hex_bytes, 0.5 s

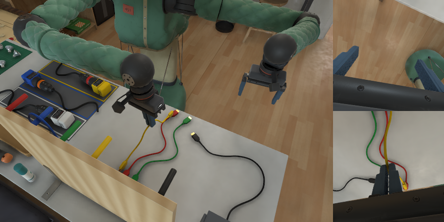R -50 605 425, 11 99 -9, -79 14 60, 4. L 334 622 554, 0 100 0, -94 0 35, 110. Camera 743, 0 79 61, 100 0 0

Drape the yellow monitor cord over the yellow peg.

9786E150B958867C58FF9800800800800800800000
